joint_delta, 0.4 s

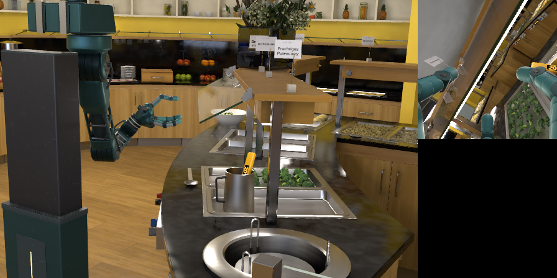R joints -27 23 72 -138 -84 -90, 574 10 1234, 52 -84 14, 8 -12 -99, 89, tips 0 -53 152, 46 26 152, -46 26 152. Torso joints 812. Camera -1107 -1103 1568, 85 49 -21, 50 -86 3

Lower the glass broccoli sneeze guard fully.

done
